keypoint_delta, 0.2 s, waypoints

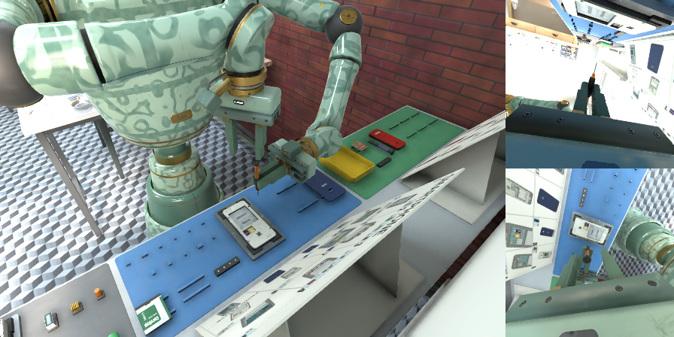R -15 312 427, 0 100 -1, -93 0 37, 42. L 10 414 450, -77 9 -63, 63 2 -77, 9. Base. Camera 542, -1 64 76, 100 1 0

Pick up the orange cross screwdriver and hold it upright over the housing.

R500500500 L491499485489491511502493498 B500500500
